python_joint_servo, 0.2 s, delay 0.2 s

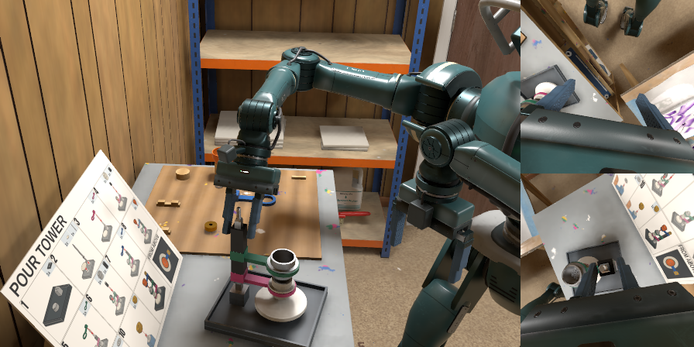R joints 103 61 -100 100 -86 60 4, 545 -256 180, 41 29 -87, 58 -82 0, 36. L joints 98 18 -82 110 -80 97 -87, 352 6 197, 0 0 -100, 0 100 0, 110. Torso joints 397. Base. Camera 1010 422 754, -53 -70 -49, -80 60 1
right.servo_j([1.794, 1.060, -1.742, 1.752, -1.496, 1.055, 0.077])
right.gripper.move(0.036)
left.servo_j([1.708, 0.309, -1.438, 1.912, -1.388, 1.690, -1.519])
left.gripper.move(0.110)
torso.move(0.397)
base.move(0.000, 0.000, 0.000)

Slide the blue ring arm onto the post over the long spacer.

right.servo_j([1.862, 1.083, -1.765, 1.769, -1.457, 1.094, 0.076])
right.gripper.move(0.052)
left.servo_j([1.709, 0.309, -1.436, 1.912, -1.386, 1.692, -1.518])
torso.move(0.396)
